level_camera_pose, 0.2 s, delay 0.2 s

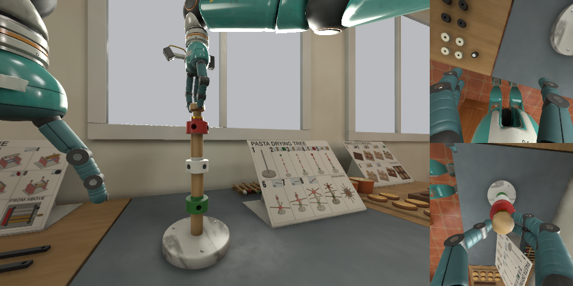R -45 -99 370, 0 100 0, -40 0 92, 29, tips 0 -22 145, 12 24 146, -12 24 146. L -212 62 144, 1 100 0, 86 0 51, 126, tips 0 75 145, 12 -74 147, -12 -74 147. Base. Head -31 0. Camera 254, 0 0 100, 100 0 0
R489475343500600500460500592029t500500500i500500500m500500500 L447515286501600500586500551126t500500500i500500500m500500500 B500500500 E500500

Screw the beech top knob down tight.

R489475342500600500527500596014t500526488i500479493m500479493
